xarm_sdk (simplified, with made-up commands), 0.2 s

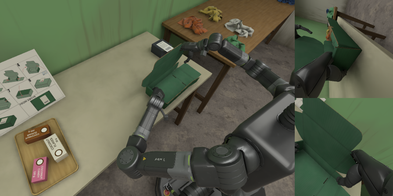R 600 -152 977, 18 10 -98, 87 44 21, 53, tips 15 13 124, 21 81 125, 4 81 125, -13 81 122, -28 83 109. L 530 82 806, 58 6 -81, -19 98 -6, 3, tips 14 -46 122, 20 -65 124, 3 -64 125, -12 -64 121, -28 -65 109. Base. Camera 62 534 1644, 46 -40 -79, -55 -83 10
right.set_servo_cartesian([600.1, -152.3, 977.3, 168.1, -0.2, 117.1])
right.set_gripper_position(470)
right.move_thumb(14.7, 12.7, 123.9)
right.move_index(21.0, 81.1, 125.2)
right.move_middle(3.6, 80.5, 125.2)
right.move_ring(-12.5, 80.8, 121.8)
right.move_little(-27.7, 82.7, 109.4)
left.set_servo_cartesian([529.6, 81.8, 805.7, -175.6, 35.6, -166.3])
left.set_gripper_position(29)
left.move_thumb(14.2, -46.1, 121.7)
left.move_index(20.3, -64.6, 124.1)
left.move_middle(2.7, -64.2, 124.8)
left.move_ring(-12.4, -64.1, 120.9)
left.move_little(-27.8, -65.3, 109.3)
base.move(0.0, 0.0, 0.0)

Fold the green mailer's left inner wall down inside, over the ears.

right.set_servo_cartesian([600.2, -152.6, 977.7, 168.0, -0.1, 117.0])
right.set_gripper_position(468)
right.move_thumb(14.8, 12.8, 124.0)
right.move_index(21.0, 80.1, 126.1)
right.move_middle(3.7, 80.7, 125.2)
right.move_ring(-12.5, 81.2, 122.0)
right.move_little(-27.6, 82.3, 109.4)
left.set_servo_cartesian([528.3, 84.1, 797.8, -176.0, 36.6, -166.3])
left.set_gripper_position(1)
left.move_thumb(20.2, -74.1, 105.7)
left.move_index(20.3, -54.6, 121.1)
left.move_middle(4.1, -49.2, 117.2)
left.move_ring(-11.4, -56.1, 117.9)
left.move_little(-27.7, -65.1, 109.3)
base.move(-0.1, 0.0, 0.0)
